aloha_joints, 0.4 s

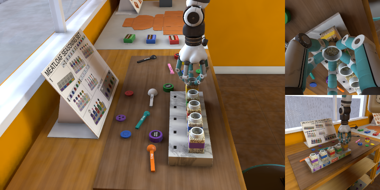R joints 15 51 116 1 14 -103, 468 -106 126, -2 1 -100, 3 100 1, 30, tips 0 -25 145, 23 -7 145, 13 18 144, -13 18 144, -23 -8 145. Torso joints 887. Base. Camera 671 837 660, -1 -85 -53, -100 4 -4
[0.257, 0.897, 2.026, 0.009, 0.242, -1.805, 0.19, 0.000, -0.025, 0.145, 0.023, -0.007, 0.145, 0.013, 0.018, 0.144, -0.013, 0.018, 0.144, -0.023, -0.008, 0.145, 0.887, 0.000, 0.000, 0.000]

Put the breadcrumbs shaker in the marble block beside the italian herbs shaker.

[0.258, 0.927, 2.010, 0.010, 0.226, -1.807, 0.10, 0.000, -0.005, 0.133, -0.007, 0.000, 0.126, -0.003, -0.004, 0.127, 0.003, -0.004, 0.127, 0.006, 0.001, 0.126, 0.887, 0.000, 0.000, 0.000]
